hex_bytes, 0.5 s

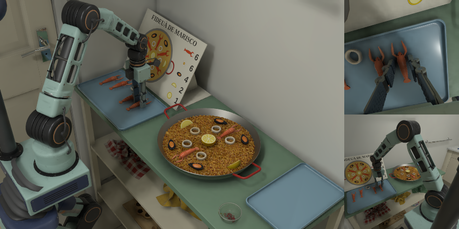R -135 1092 1502, 0 100 0, 60 0 -80, 34. Base. Camera 1898, 0 61 79, 100 0 0

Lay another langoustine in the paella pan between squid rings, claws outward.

7FC7FD802800800800E65800800800
